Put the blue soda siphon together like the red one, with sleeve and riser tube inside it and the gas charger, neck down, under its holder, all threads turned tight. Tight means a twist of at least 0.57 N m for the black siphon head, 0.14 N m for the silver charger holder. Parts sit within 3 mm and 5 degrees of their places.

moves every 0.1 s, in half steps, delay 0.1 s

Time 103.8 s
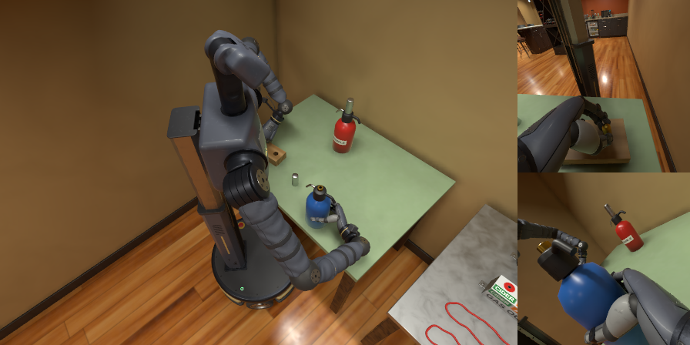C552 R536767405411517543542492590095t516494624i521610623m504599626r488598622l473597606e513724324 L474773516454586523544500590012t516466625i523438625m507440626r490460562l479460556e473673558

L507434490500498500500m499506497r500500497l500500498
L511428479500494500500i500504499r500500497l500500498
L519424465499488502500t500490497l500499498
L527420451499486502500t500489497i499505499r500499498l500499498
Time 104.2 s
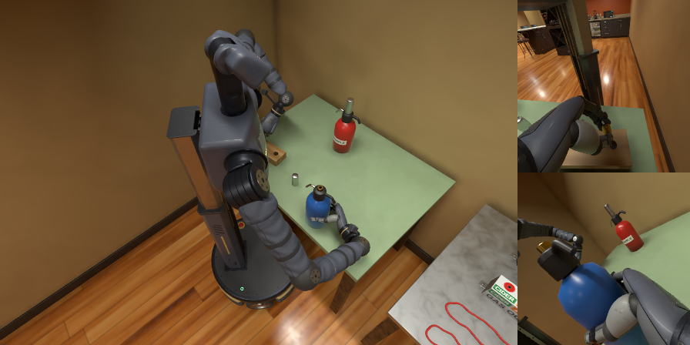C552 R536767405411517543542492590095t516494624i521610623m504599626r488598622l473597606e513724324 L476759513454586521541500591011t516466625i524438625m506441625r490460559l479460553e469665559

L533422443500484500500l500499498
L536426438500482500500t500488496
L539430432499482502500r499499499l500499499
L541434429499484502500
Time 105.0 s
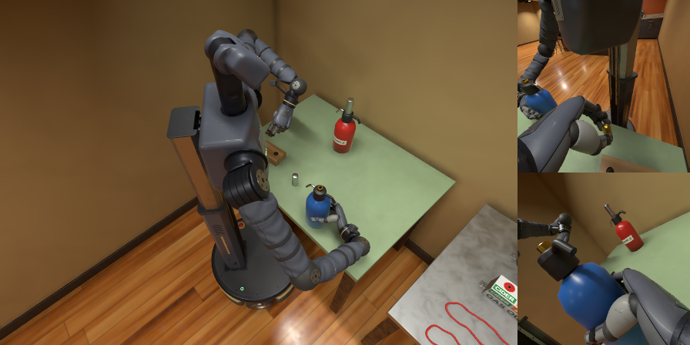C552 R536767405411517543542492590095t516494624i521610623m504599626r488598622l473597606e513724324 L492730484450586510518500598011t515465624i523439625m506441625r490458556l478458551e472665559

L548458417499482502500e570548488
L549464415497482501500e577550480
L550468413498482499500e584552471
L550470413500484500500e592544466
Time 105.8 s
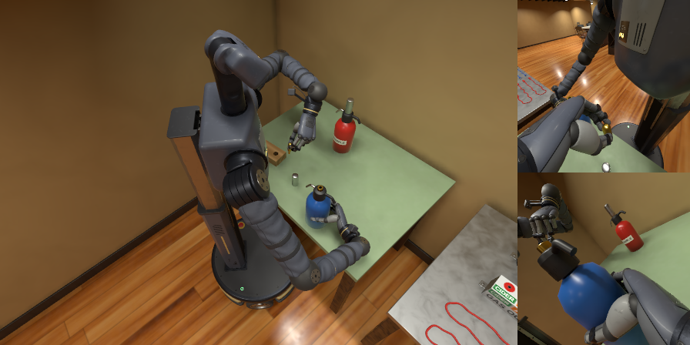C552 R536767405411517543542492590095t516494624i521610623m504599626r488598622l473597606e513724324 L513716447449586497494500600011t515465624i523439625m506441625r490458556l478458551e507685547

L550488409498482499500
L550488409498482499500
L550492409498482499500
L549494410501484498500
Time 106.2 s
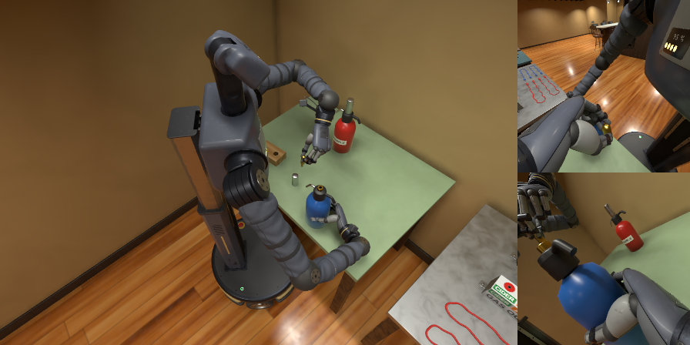C552 R536767405411517543542492590095t516494624i521610623m504599626r488598622l473597606e513724324 L524713427450586490481500598011t515465624i523439625m506441625r490458556l478458551e524690533

L549496415501484498500
L546498420498484499500
L535500439498488499500
L521500461500492500500e521494470
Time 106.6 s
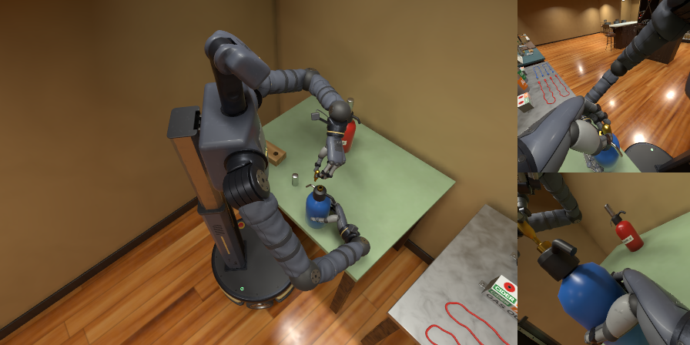C552 R536767405411517543542492590095t516494624i521610623m504599626r488598622l473597606e513724324 L534712409451586485470500596011t515465624i523439625m506441625r490458556l478458551e536691517

L510500482
hold
L500500500499498497500
hold
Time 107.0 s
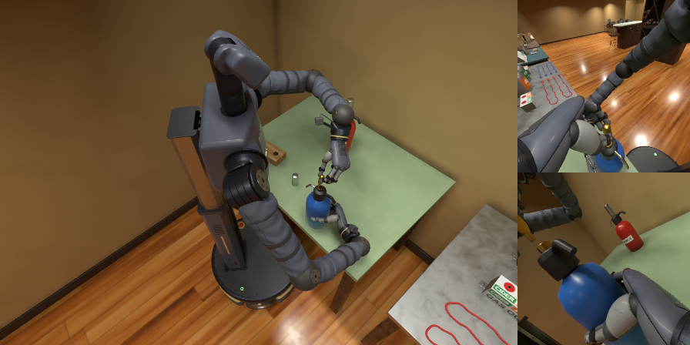C552 R536767405411517543542492590095t516494624i521610623m504599626r488598622l473597606e513724324 L537712405451586484468500595011t515465624i523439625m506441625r490458556l478458551e539690513

hold
L498502504497500496500
L498504504495500493500
L497508505493500487500
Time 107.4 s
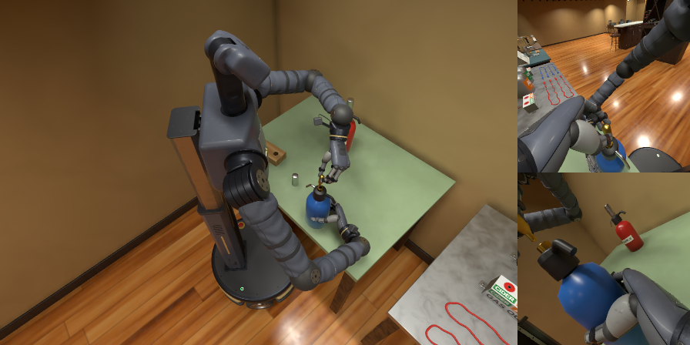C552 R536767405411517543542492590095t516494624i521610623m504599626r488598622l473597606e513724324 L537713406454587482467502594011t515465624i523439625m506441625r490458556l478458551e539691514

L497514505493500487500
L496520503495500493500
L499522502
L500518500
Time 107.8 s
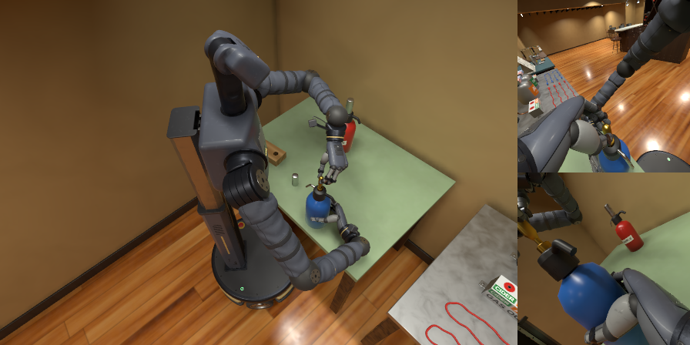C552 R536767405411517543542492590095t516494624i521610623m504599626r488598622l473597606e513724324 L536716406460589479468508594011t515465624i523439625m506441625r490458556l478458551e536693516

L500512500t501492498i499505499m500504499r500499500
L500506500t500497499i500502499m500502499
L500502500501502498500t500501500i500499500m500499500r500501500
Lt500502500i500498500m500498500r500501500
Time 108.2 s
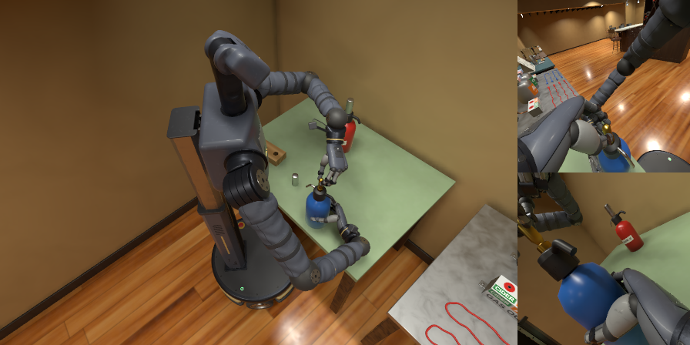C552 R536767405411517543542492590095t516494624i521610623m504599626r488598622l473597606e513724324 L537718406460589479468508594012t515467625i524438625m506440625r490457556l478458551e535694517

Lt500503500i500496500m500496500
L497500501t500504500i500496500m500495500
Lt500510500i500491500m500491500r500500503l501502502
Lt500508500i500494500r500501504l500501503
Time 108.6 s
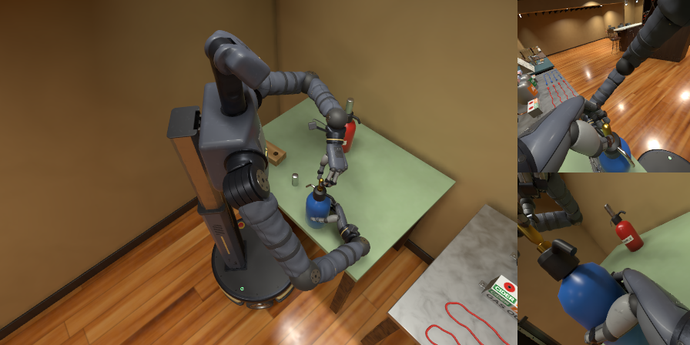C552 R536767405411517543542492590095t516494624i521610623m504599626r488598622l473597606e513724324 L537719406460589479469508595021t515471625i524434625m506435625r490458556l478458551e535694516

Lm500495500r500501507l501502506
Ll500501504
L500498500r500500504l500500502
L502490501r500500502l500500502
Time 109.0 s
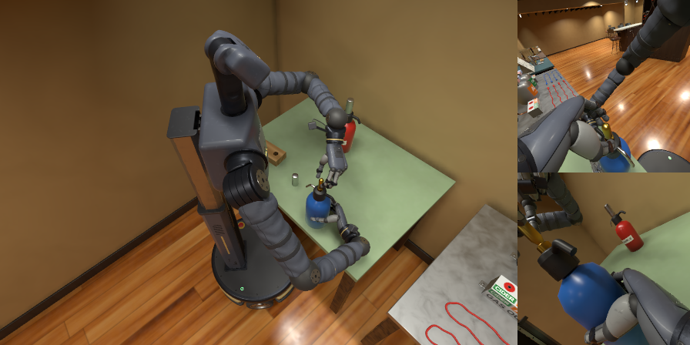C552 R536767405411517543542492590095t516494624i521610623m504599626r488598622l473597606e513724324 L537719406460589479469508595034t515477625i524429625m506429625r490460563l478461557e535694517

L504480502r500500502l501501502
L502468508l501501502
L499456518499504497500t500504500i500496500m500496500
L489454537501510494500t500505500i500495500m500495500l500500501
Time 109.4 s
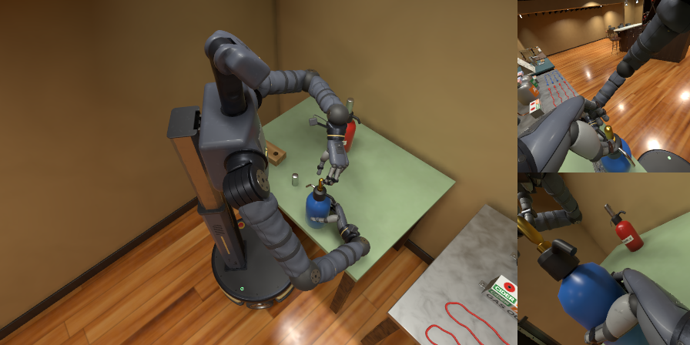C552 R536767405411517543542492590095t516494624i521610623m504599626r488598622l473597606e513724324 L537714408460589479469508595034t515478625i524428625m506429625r490460566l479461559e536692517

L476462557505516491500
L466482575506520489500
L459502583505524487500
L458528582505526487500
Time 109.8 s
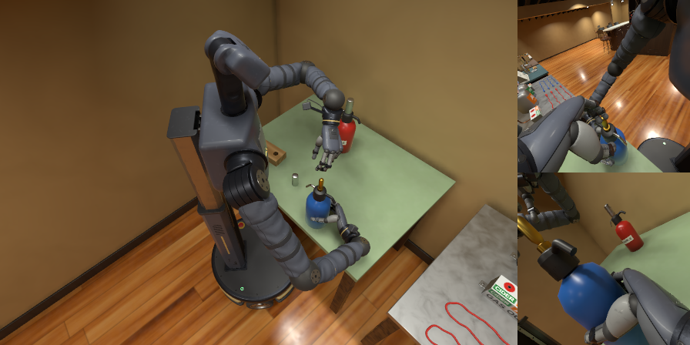C552 R536767405411517543542492590095t516494624i521610623m504599626r488598622l473597606e513724324 L532708421465593486481507598043t515482625i524424625m506424625r490460566l478461560e533687525

L460546578505526487500
L464564569503526486500
L469574561504526484500e442508544
L472584551503526486500e448510533
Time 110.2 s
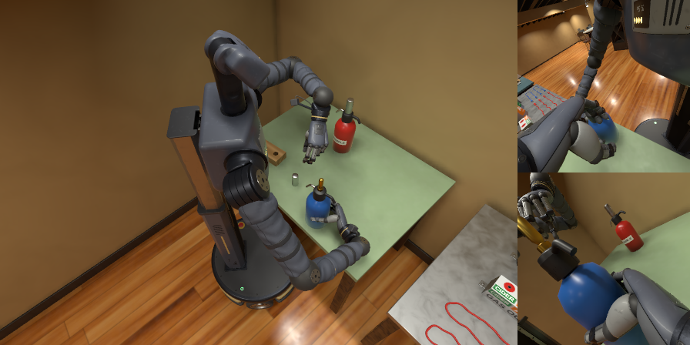C552 R536767405411517543542492590095t516494624i521610623m504599626r488598622l473597606e513724324 L525719437474596495501506600044t515482625i524424625m506424625r490460566l478461560e520688537

L476588544501526485500
L479594539501524485500
L481596535500524484500
L483596532500526484500
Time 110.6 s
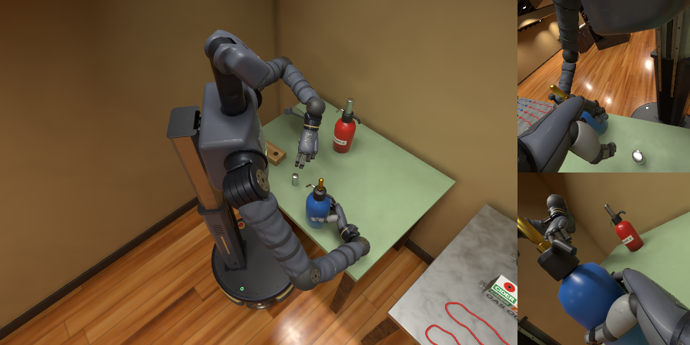C552 R536767405411517543542492590095t516494624i521610623m504599626r488598622l473597606e513724324 L520738447484599500519503598044t515482625i524424625m506424625r490460566l478461560e509691543

L483596527500526484500
L485596524497524485500
Rt497528502i500490504m500488501 L487588520497522485500
L491566516498516487500
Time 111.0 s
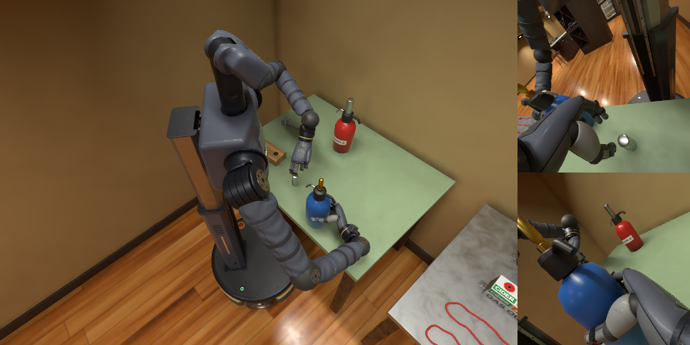C552 R536767405411517543542492590095t516494624i521610623m504599626r488598622l473597606e513724324 L517759452495600500537502593044t515482625i524424625m506424625r490460566l478461560e502696545

L495544509499510493500
L498522504499506497500
L498506499
hold
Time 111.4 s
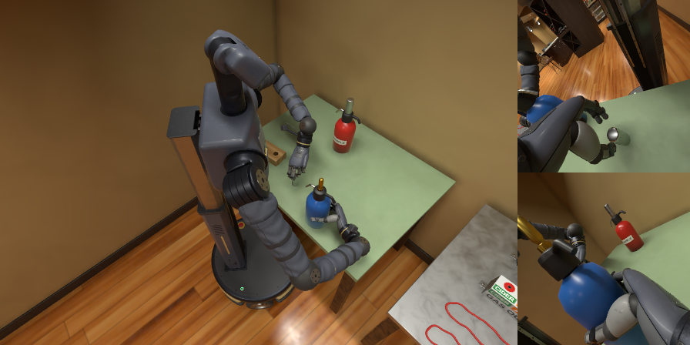C552 R536767405411517543542492590095t515494624i521608623m504599626r488598622l473597606e513724324 L516767454500600499544501590044t515482625i524424625m506424625r490460566l478461560e500699544

hold
L502506501
L502514501
L502522501503500499500
L502528501
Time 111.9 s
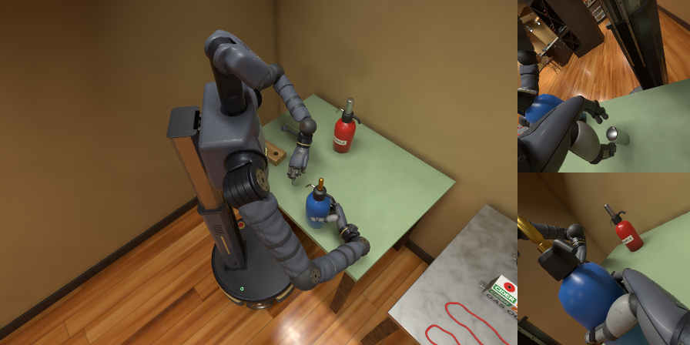C552 R536767405411517543542492590095t515494624i521608623m504599626r488598622l473597606e513724324 L517768454500600499544501590044t515482625i524424625m506424625r490460566l478461560e499699544

L502532501e506508494
L500530500t500494500i500504500m500504500
L500522500t500493500i500511500m500512500
L498516499i500511500
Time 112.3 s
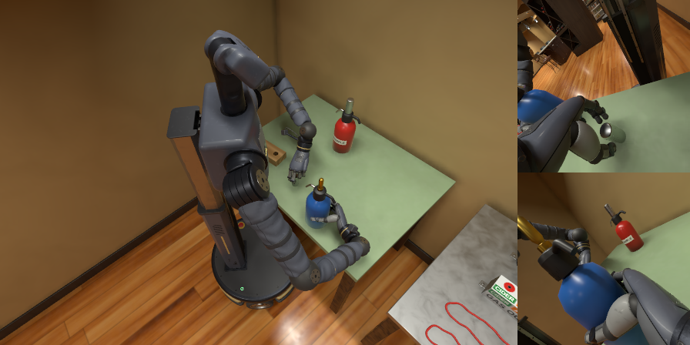C552 R536767405411517543542492590095t515494624i521608623m504599626r488598622l473597606e513724324 L517775454500600500544500590042t515481625i524425625m506425625r490460566l478461560e500701543

Lt500495500i500505500m500505500
Lt500495500i500503500m500502500
Lt501490498i499504499m500505498r500500499l500500499
Lt502481494i499510497m500510496r500500497l501500497
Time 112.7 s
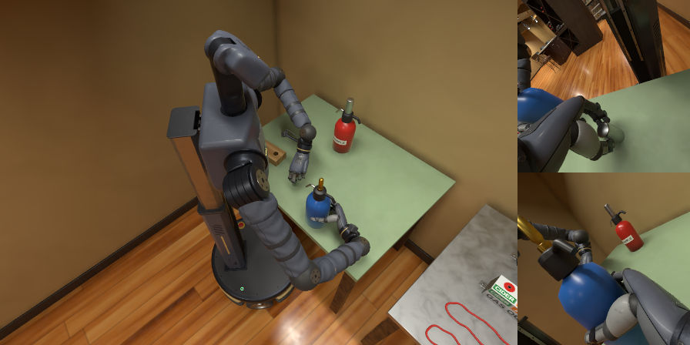C552 R536767405411517543542492590095t515494624i521608623m504599626r488598622l473597606e513724324 L517777454500600501544499590027t515475625i524433625m506434626r490460566l478461560e500702542

Lt502478492i498511496m500512495
Lt502481494i499510497m500510496r500500497l501499497
Lt502484496i499509498m500508497r500500497l501499497
L500490500
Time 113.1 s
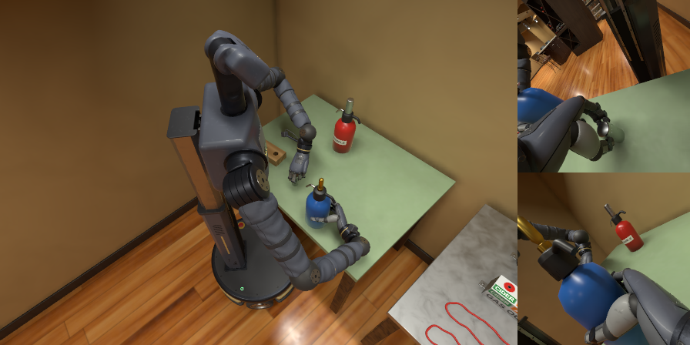C552 R536767405411517543542492590095t515494624i521608623m504599626r488598622l473597606e513724324 L517777454500600501544499590023t515473624i524434625m506436625r490460563l479461556e500702542

L503474499500498500500r500500497l500500498
L510448499500492500500i498508497l500500498
L518426496500484500500t501486496i498507498m500507498r500499497l500500498
L527408492500476500500m500506498l500499498
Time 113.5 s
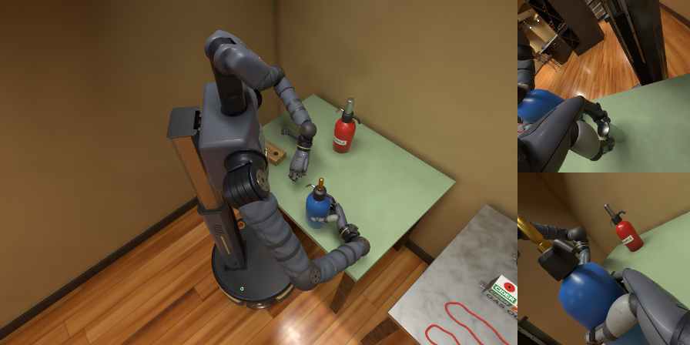C552 R536767405411517543542492590095t515494624i521608623m504599626r488598622l473597606e513724324 L518771454500600500542500591024t515474624i524434625m506436625r490460559l479460553e500700543

L535400490500472500500t501487496r500499498
L539396487500470500500r500499498l500499499
L540396485500468500500
L540396481500468500500t501484496i499509498m499508497r499499499l500499499
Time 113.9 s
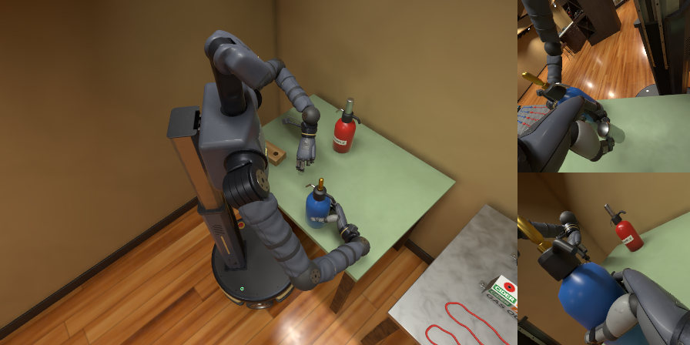C552 R536767405411517543542492590095t515494624i521608623m504599626r488598622l473597606e513724324 L525751452500600500523500597024t515474624i524434625m506435625r490459557l478459551e501693546

L540396476500468500500t501483495i499509497r499498499e538470493
L540398469499468502500e547474485
L541402463499468502500r500499500e556476476
L540406456500468500500
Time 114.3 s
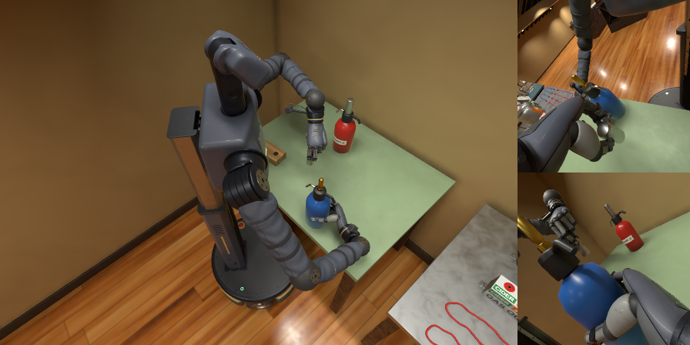C552 R536767405411517543542492590095t515494624i521608623m504599626r488598622l473597606e513724324 L533728447500600500500500600024t515474624i524434625m505436625r490457556l478458550e509687545

L538410448500468500500
Rt499528501i501491503m500487500 L532418433500468500500t501482495i498510497m500509496
L524426422500468500500
L510442410500468500500
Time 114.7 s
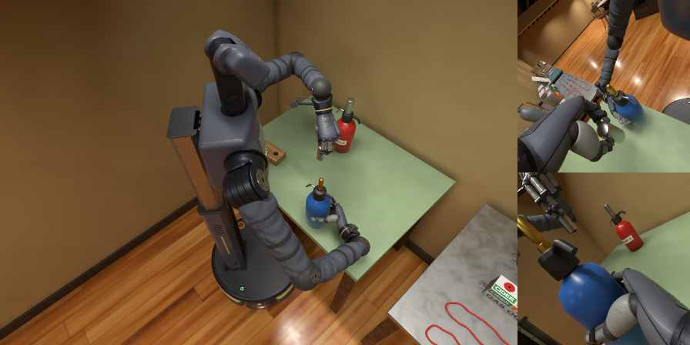C552 R536767405411517543542492590095t515494624i521608623m504599626r488598622l473597606e513724324 L541709436500600500476500597023t515473624i524434625m505436625r490457556l478458550e525683535

L495456401500468500500t501481495
L478474402500468500500
L467484409500470500500
L468492433498478499500
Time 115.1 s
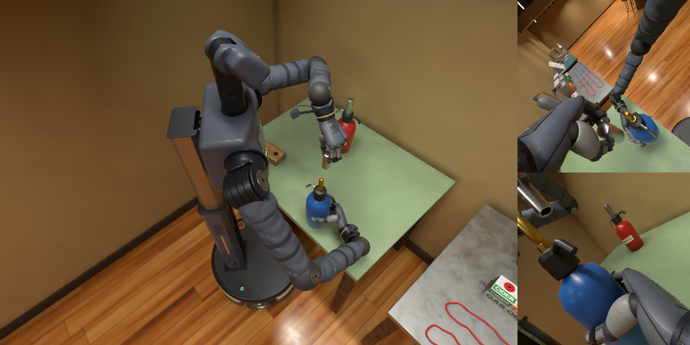C552 R536767405411517543542492590094t516495624i521608623m504600626r488598622l473597606e513724324 L541700416499600500455499589023t515473624i523434625m505436625r490457556l478458550e543677513

L476496457498486499500
L485500481500492500500t500482495m501508497
hold
hold
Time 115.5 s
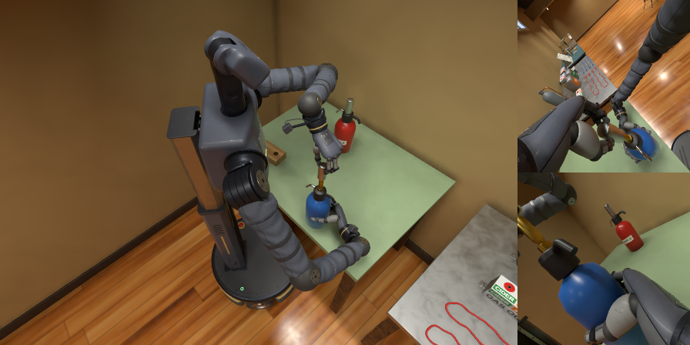C552 R536767405411517543542492590094t516495624i521608623m504600626r488598622l473597606e513724324 L536699406500600500444500583023t515474624i523434625m506436625r490457556l478458550e549675499

Lt501483496i499509498m500508497
Lt501484496
L498500499498500499500i499508498m499507497
L498502499t501484496
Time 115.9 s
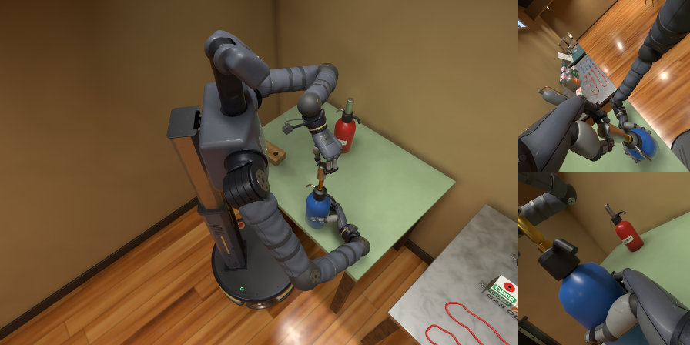C552 R536767405411517543542492590094t516495624i521608623m504600626r488598622l473597606e513724324 L536699406500600500444499583024t514474624i524435625m507436625r490457556l478458550e549675499

L499510502497500496500t501485496i499507498
L499518502t501486496m500506498
L500528500
L500536500
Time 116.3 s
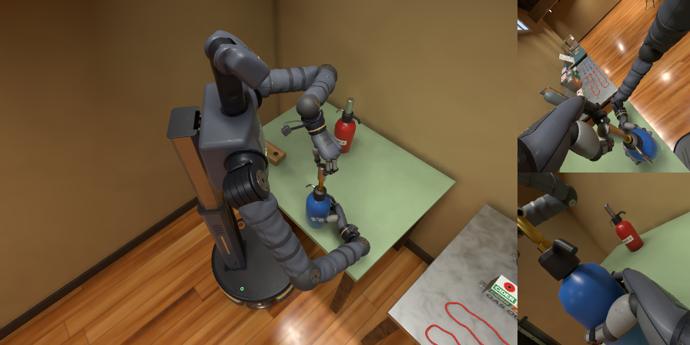C552 R536767405411517543542492590094t516495624i521608623m504600626r488598622l473597606e513724324 L536701406501600499444502583024t514474624i524435625m506436625r490457556l478458550e549677499

L500544500
L498548499
L498542499
L497532501t502485496i499508498m500507497
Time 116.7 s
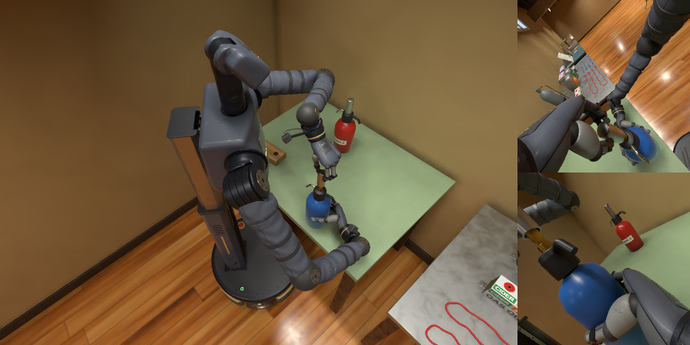C552 R536767405411517543542492590094t516495624i521608623m504600626r488598622l473597606e513724324 L536710405501600499444502583024t514474624i524435625m506436625r490457556l478458550e547683501

L499522502
L500512500500508500500
L500506500500542500500
L498502499501578498500
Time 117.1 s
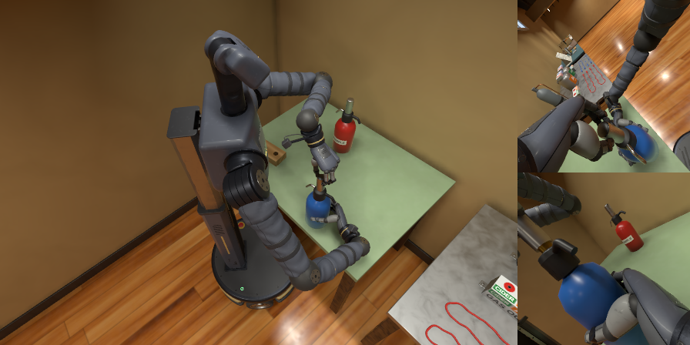C552 R536767405411517543542492590094t516495624i521608623m504600626r488598622l473597606e513724324 L536715405501600499446502584024t515474624i524435625m506436625r490457556l478458550e545686502

R499500502498500499500 L499502502501596498500
Rt498528501 L500502500500598500500
L500500500500598500500
R498500499 L499500497500598500500
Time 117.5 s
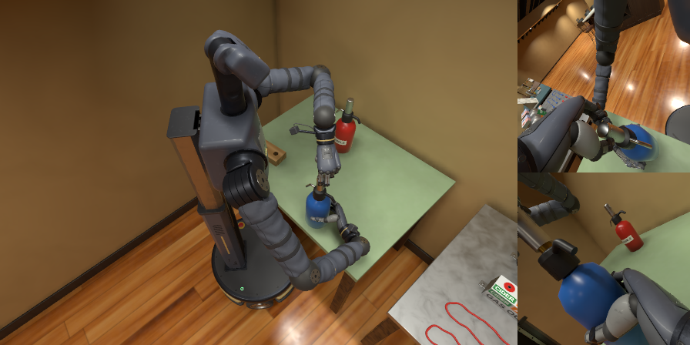C552 R536767406411517543542492590094t516495624i521608623m504600626r488598622l473597606e513724324 L536715406502600499505501600024t515474624i524435625m506436625r490457556l478458550e544682508

L498500499501600498500
L498500499501602498500
L498500499501602498500
L498500499501602498500
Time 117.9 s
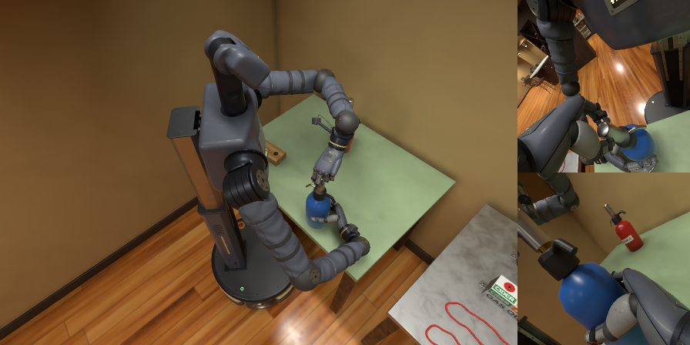C552 R536767405411517543542492590094t516495624i521608623m504600626r488598622l473597606e513724324 L536715405502600499570500571024t516474624i524435625m506436625r490457556l478458550e548682498

L500500500501602498500
L500500500502602496500e516458416
L497500501502602496500e516424420
L499502502504600497500t499487497i499507498m500505498e511408422
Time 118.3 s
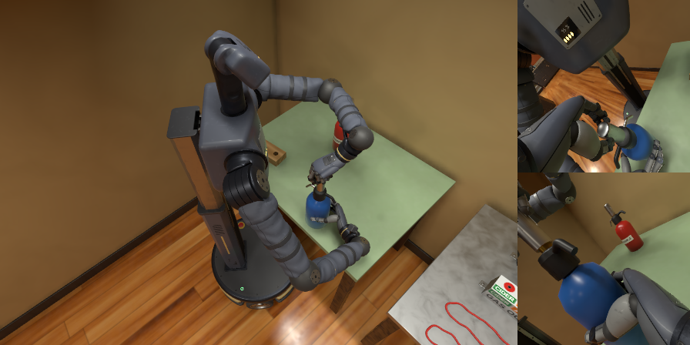C552 R536767405411517543542492590094t516495624i521608623m504600626r488598622l473597606e513724324 L536716405501600498600499504024t516474624i524435625m506436625r490457556l478458550e552678480

L499500502502568501500t500495499i500503499m500502499
L500500500501524503500t500501500i500499500m500499500
L501502503501468503500t500502500i500498500m500498500e501504523
L501500503502418501500t500503500i500497500m500497500
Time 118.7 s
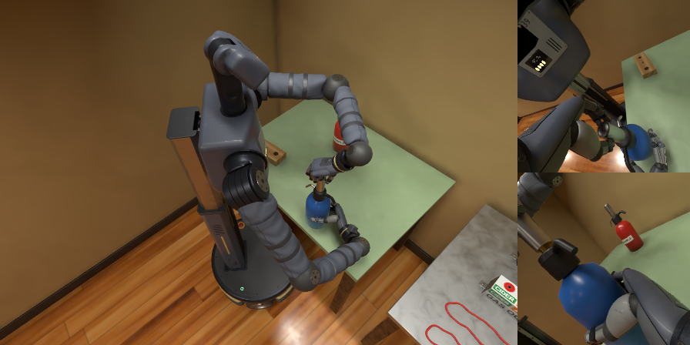C552 R536767405411517543542492590094t516495624i521608623m504600626r488598622l473597606e513724324 L536716405500600499590499457026t516475624i524434625m506435625r490457556l478458550e553667469

L501500503500392500500t500503500i500496500m500496500e499506593
L501500503498388499500t500504500i500494500m500493500r500502503l500501503
L500498500497386501500r500501503e487496607
L500498500499386502500r500502506l501502506
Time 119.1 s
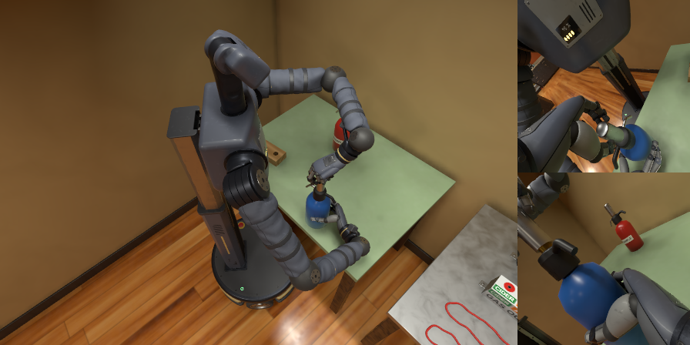C552 R536767405411517543542492590094t515495624i521608623m504600626r488598622l473597606e513724324 L536716405501600500597499524034t515479624i524429625m506430625r490457557l478459551e553668485

L500498500499392502500r500501504l501501503e480474587
L498498499498398499500e479448575
L498496499498406499500r500500502l500500502e481432556
L497496501498416499500r500500502
